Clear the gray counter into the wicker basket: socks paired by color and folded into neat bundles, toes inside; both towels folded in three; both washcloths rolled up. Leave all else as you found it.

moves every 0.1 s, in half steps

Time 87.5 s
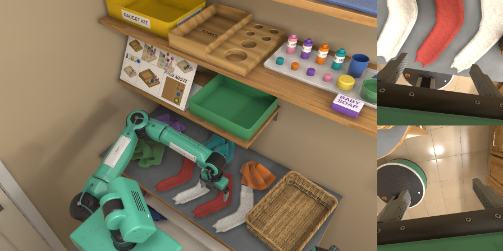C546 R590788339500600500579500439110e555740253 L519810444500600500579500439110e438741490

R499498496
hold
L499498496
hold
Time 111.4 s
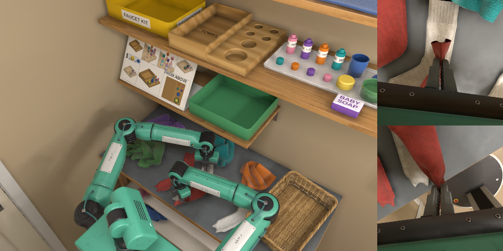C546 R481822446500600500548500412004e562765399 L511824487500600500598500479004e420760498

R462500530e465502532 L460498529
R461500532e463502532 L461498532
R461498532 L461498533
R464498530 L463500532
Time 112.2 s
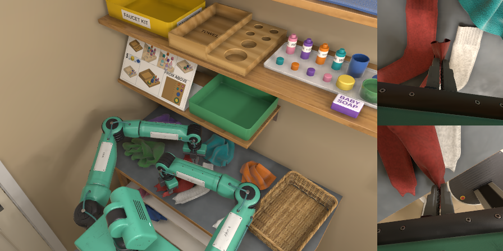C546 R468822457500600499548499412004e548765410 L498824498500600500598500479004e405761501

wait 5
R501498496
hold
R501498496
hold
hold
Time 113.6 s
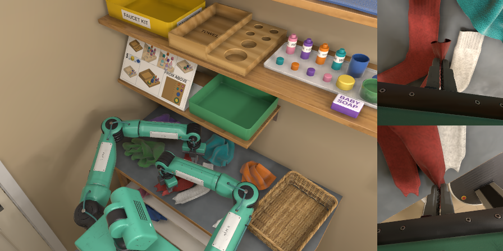C546 R467823460500600500548500412004e546766411 L497825502500600500598500479004e404762501

R484510533 L486508532
R484512533 L486510532
R486514530 L486514532
R485516527 L486516530
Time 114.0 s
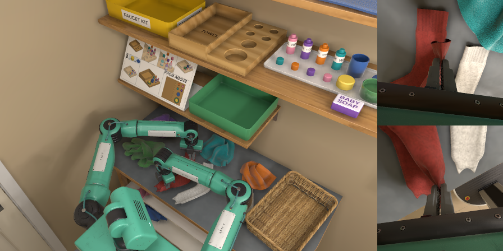C546 R463826468500600499548499412004e540768415 L494828509500600500598500479004e401764502

R485516527 L487516528
R485518525 L488518524
R488522522 L488522522
R489526520 L488526522
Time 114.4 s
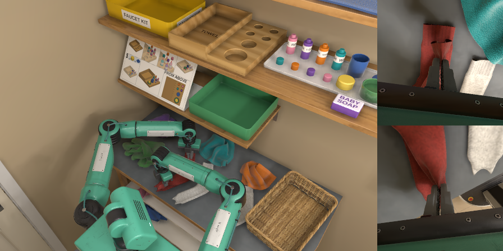C546 R460830473500600499548499412004e535771418 L491832514500600500598500478004e399767502

R489528520 L488528522
R490524514 L492526516
R494520509 L494522509e502506500
R497512503 L497510503
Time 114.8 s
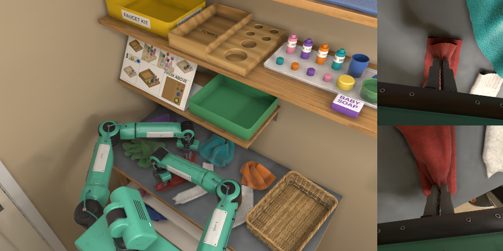C546 R458837477500600499548499412004e531775420 L489839519500600500598500478004e398769503

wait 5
L501498496
hold
hold
hold
hold
L501500496
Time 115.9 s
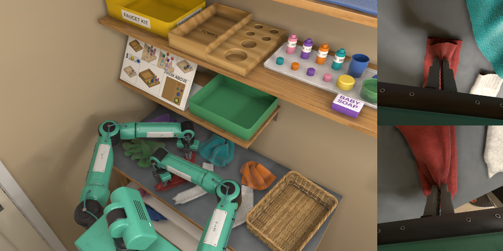C546 R458837477500600500548500412004e531775420 L489839519500600500598500478004e398769503

R500500498
L500500498
R499500498
R499500498 L500500498
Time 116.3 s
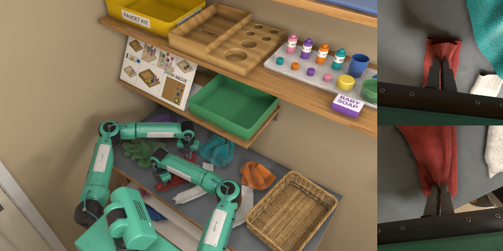C546 R458837477500600500548500412004e531775420 L489839519500600500598500478004e398769503

hold
R501500496 L499500498
R501500496 L499500498
R500500498
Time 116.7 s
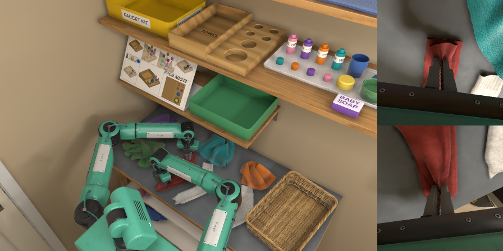C546 R458838477500600500548500412004e531775420 L489840519500600500598500478004e398770503

R500500498 L501500496
hold
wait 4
R500500498 L500498498
hold
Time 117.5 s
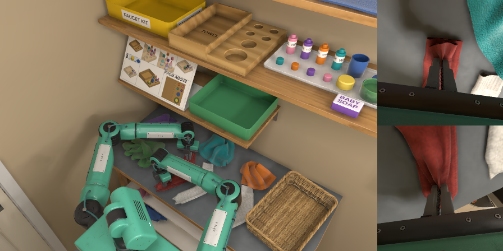C546 R458838477500600500548500412004e531776420 L489840519500600500598500478004e398770503

L500500498
R499500498
R499500498500500500518 L499500498500500500518
R501500496
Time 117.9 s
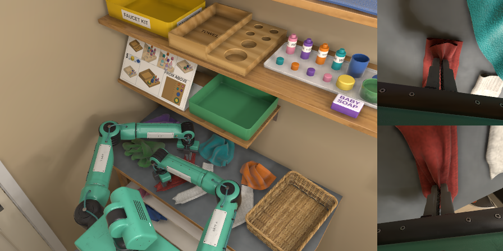C546 R458838477500600500548500412007e531776420 L489840519500600500598500478004e398770503

L500498498
hold
R500496498500500500520 L501496496500500500520
R500498498
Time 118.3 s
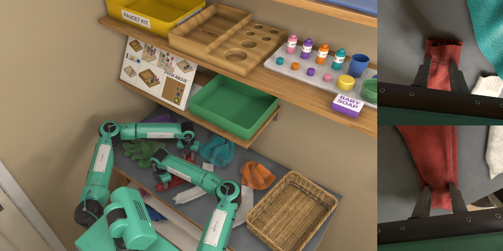C546 R458838477500600499548499412041e531776420 L489840519500600500598500478041e398770503

L500498498
L500500498
hold
hold
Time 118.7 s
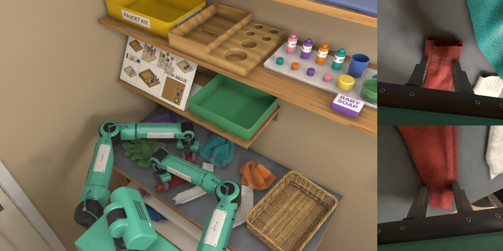C546 R458838477500600499548499412042e531776420 L489841519500600500598500478042e398770503

hold
R500486498502500500509 L499486498500500500504
R500476498502500500524 L499476498500500500511
R501476496500500500500 L501474496
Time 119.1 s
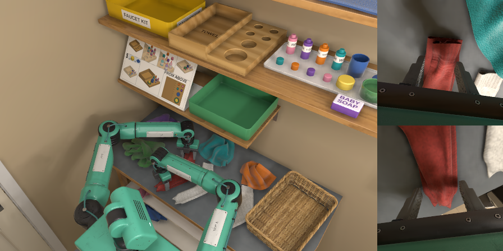C546 R458836477500600500548500412065e531774420 L489838519500600499598500478053e398769503

R499484496500500500514 L501482496502500500507
R500490498 L500490498
R500492498 L500494498500500500500
L500494498
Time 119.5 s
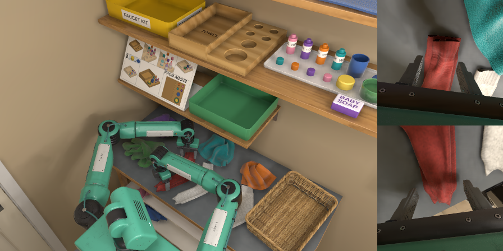C546 R458833477500600500548500412079e531773419 L489836518500600500598500478060e398768503

hold
hold
hold
R499500498504498491500 L492492508494500500505
R499500496511498482500 L485484519487500503513
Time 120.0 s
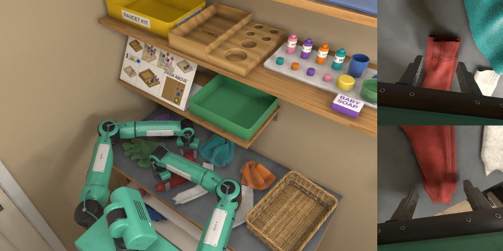C546 R458834477502600501548500412079e530772420 L489835519499600498598500479062e398768503

R497500495514498477500 L479480528483502504500
R499500498517496473500 L475482533481502503500
R497500497518496469500 L474484537481502503500
R497498495518496469500 L473488541483504504500
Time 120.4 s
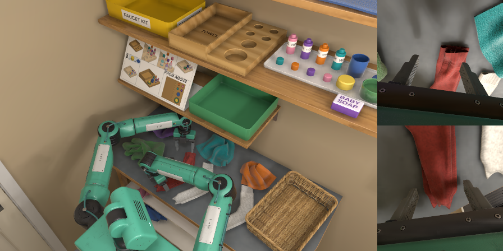C546 R457834477522597513550500414079e523766421 L484832527497599484597499478073e398770503

R495498495517496471500 L473490543486506505500
R497498495517498471500 L472490545488506505503
R497498495517496471500e454490509 L470492544489506503500
R495498495516496471500e473548516 L470494544489506503500
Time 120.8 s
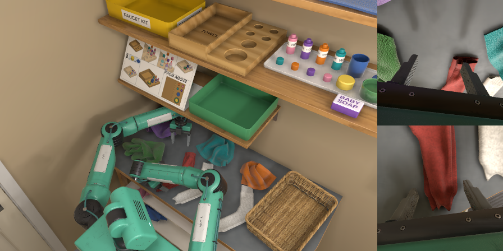C546 R457834476542587526553500415079e514760423 L477830537493596474596500473076e401772503

R495496497514498477500e498602518 L477494535491506504500
R494498499510496484500 L485496525493504502500
R499498496509498488500 L489496520496504501500
Re506634501 L492496508
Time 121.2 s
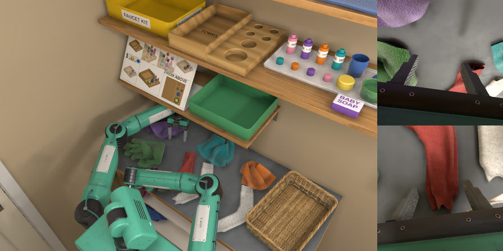C546 R456834476553577534554500416079e511772425 L473830545490594468595499470076e406773503

Re514640501 L496498499500500500500
Re516640502
Re516640502 L500498498
Re515640500
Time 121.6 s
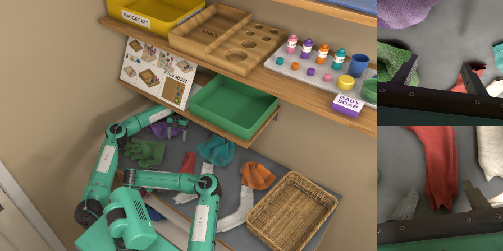C546 R456834476554577535554500416079e511772425 L473830545490594467595499470076e406773503

Re515640500
Re515640500
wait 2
Re500514502
R497502497500498500500e514560501
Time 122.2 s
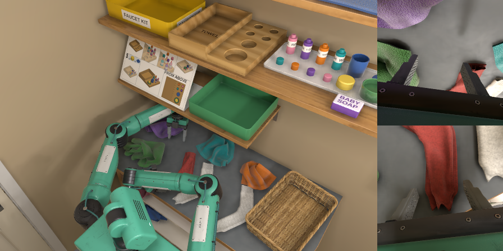C546 R455834476554577535554500416079e511773425 L473830545490594468595499470076e406773503

R499506498e516594502 Le508504500
R501510496502500500500e511576499
R500510498502502500500e502536499
R499510498e498520500 L499496496
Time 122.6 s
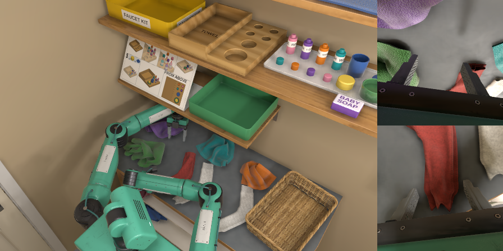C546 R456836476553577535554501416079e514787425 L473830545490594468595499470076e406773503

R499510498
R501510496
R501510496
R500510498
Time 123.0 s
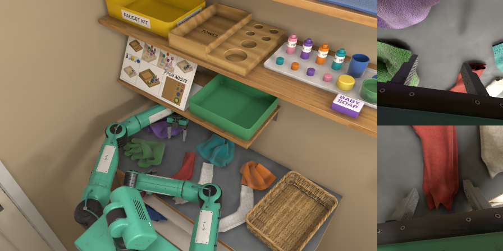C546 R455838476553577535554501416079e513789425 L473829545490594468595499470076e406773503

R500498498
hold
R500498498
hold
hold
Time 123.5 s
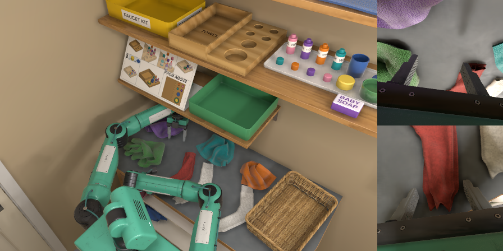C546 R455838476553577535554501416079e513789425 L473830545490594468595499470076e406773503

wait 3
R499500498
hold
hold
R500502498
R500500498500500500460
hold
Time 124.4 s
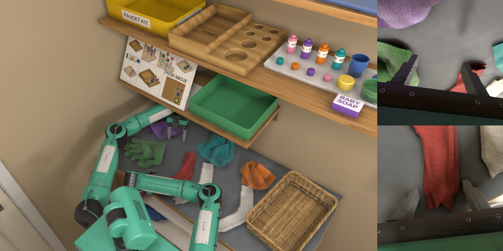C546 R455838476554577535554500416066e513789425 L473829545490594468595499470076e406773503

hold
R501500496
hold
hold
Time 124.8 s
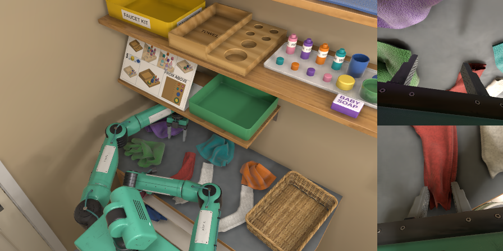C546 R455838476554577535554500416039e513789425 L473830545490594468595499470076e406773503

R501500496500500500490
R501500496500500500490
R500500498500500502490
R500500498500500502490
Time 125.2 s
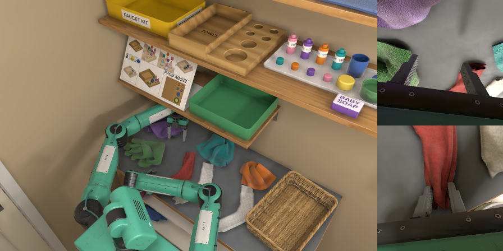C546 R455838476553577535554500416020e513789425 L473829545490594468595499470076e406773503

R500500498500500500490
R500500498502500500490
R500498498502500500491
R500500498500500500495
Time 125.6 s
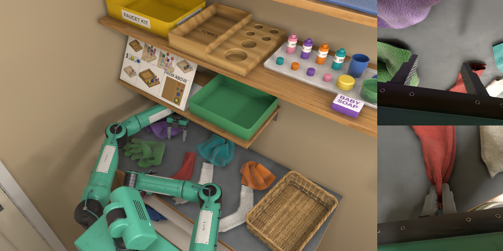C546 R455838476553577535554501416008e513789425 L473829545490594468595499470076e406773503

hold
hold
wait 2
R502492499497502505500e502494500
R502486499493504511500e511484499
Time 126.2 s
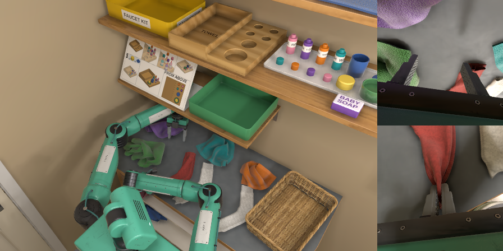C546 R455838476553578534554500416006e514788425 L473830545490594468595499470076e406773503

R504480499493506513500e515472498
R506476500492506516500e517468498
R508476502489506520500e522466495 Le508502500
R510474502486508521500e522464493
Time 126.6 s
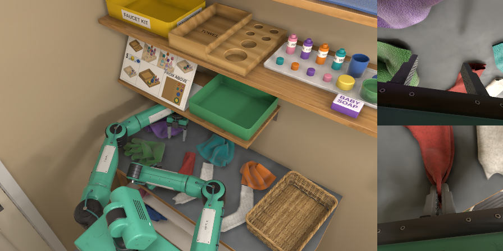C546 R456834476545585527551501414006e517781425 L473829545490594468595499470076e406773503

R510474502486506523500e529470491
R512474503485502525500e532470489
R514478503487500526500e534474488
R515480506487500526500
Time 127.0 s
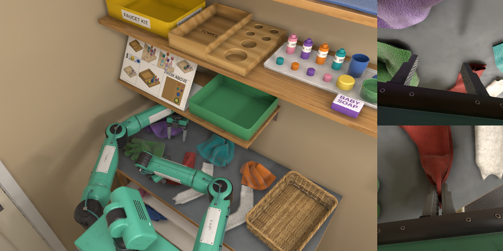C546 R459829477527595515548500412006e524774422 L473830545490594468595499470076e406773503

R515480506485500525500
R515486506485500525500
R517486506488500524500
R519486507488500524500
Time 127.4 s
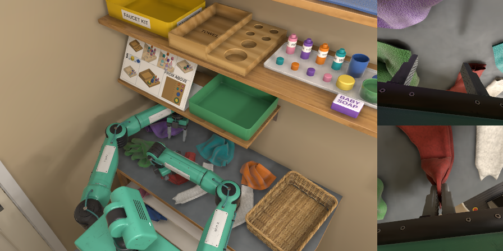C546 R462825479509600505548500412006e531778420 L473830545490594468595499470076e406773503

R519488507487500526500
R519490507485500525500
R519492507485500525500
R516494508487500526500
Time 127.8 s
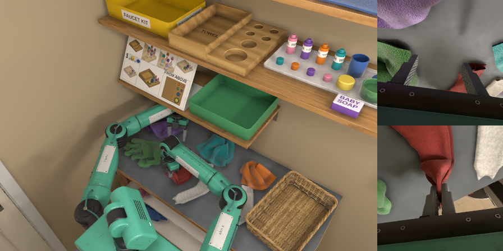C546 R466823482489599494548500412006e536783418 L473830545490594468595499470076e406773503

R519500507487500526500
R519502507486500523500
R519504507486500523500
R517504506488500524500
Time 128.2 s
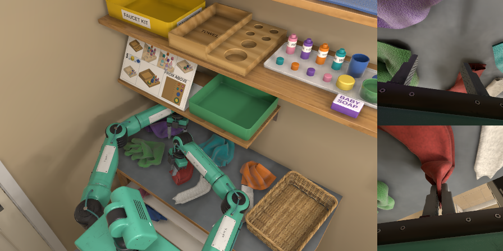C546 R470824484471594484548500412006e538789417 L473829545490594468595499470076e406773503

R517508506487500526500
R517508506487500526500
R517510506486500523500
R516510504486500523500
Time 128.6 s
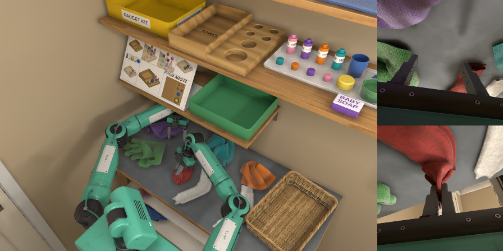C546 R474825486455586476548500412006e538796416 L473830545490594468595499470076e406773503

R512512503487502526500
R512516503487502526500
R510516502488500522500
R508516502489500518500
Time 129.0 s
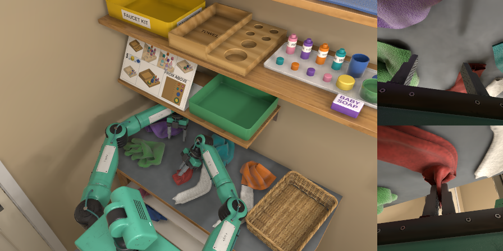C546 R477829487439572467548500412006e536802416 L473830545490594468595499470076e406773503

R506512501492500515500
R504510499495500511500
R503504497496500507500
R501500496
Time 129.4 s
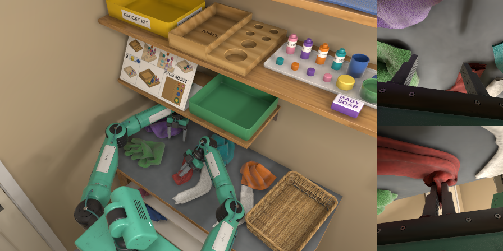C546 R478832488432564463548500412006e534805416 L473830545490594468595499470076e406773503

hold
hold
R504498499500500498512
R510498502500500498540
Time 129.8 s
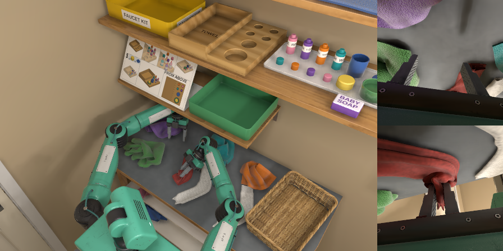C546 R479832488433564463548500412024e533804417 L473829545490594468595499470076e406773503

R515494506500500500534
R519488507502500499532
R524468510507500487500
R532450512512498478505
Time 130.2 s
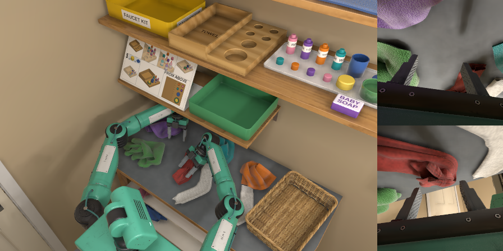C546 R483829491435567465548500412067e533800418 L473830545490594468595499470076e406773503

R531456501517496473500
R528476486519494472500
R534486471517492473500
R540488463517492473504
